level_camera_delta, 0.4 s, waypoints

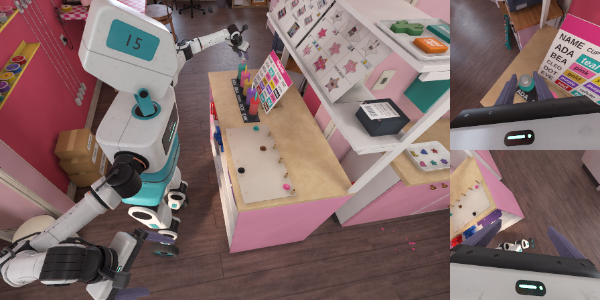R -157 687 121, 44 89 15, -41 34 -85, 128. L 159 810 1398, 34 82 46, 80 0 -60, 44. Base. Camera 1878, 3 80 60, 100 -4 0

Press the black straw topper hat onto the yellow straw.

L499495495500500500499 B500500500
